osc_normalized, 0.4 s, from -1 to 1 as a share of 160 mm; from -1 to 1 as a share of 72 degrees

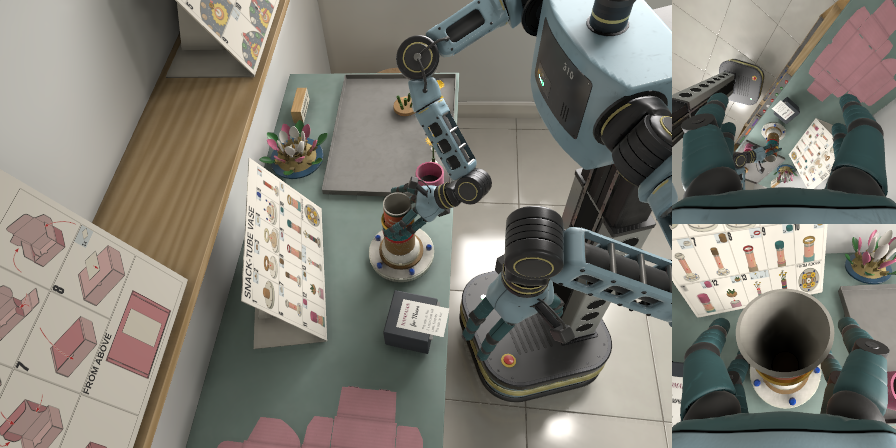R 435 -57 192, 75 -30 -59, -37 -93 -1, 112, tips 18 -64 131, 19 64 131, -19 48 137, -19 -47 137. L 367 430 544, 0 0 -100, 96 28 0, 112, tips 19 66 131, 19 -66 131, -19 -66 131, -19 66 131. Base. Camera 589 760 1362, 0 -58 -81, -97 20 -14

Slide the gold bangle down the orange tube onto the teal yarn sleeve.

[0.003, -0.001, -0.001, 0.000, 0.000, 0.000, -1.00, 0.000, 0.000, 0.000, 0.000, 0.000, 0.000, 0.000, 0.089, -0.009, 0.000, -0.095, -0.015, 0.003, -0.001, -0.001, 0.000, 0.000, 0.000, -1.00, 0.000, 0.000, 0.000, 0.000, 0.000, 0.000, 0.000, 0.000, 0.000, 0.000, 0.000, 0.000, 0.000, 0.000, 0.000]
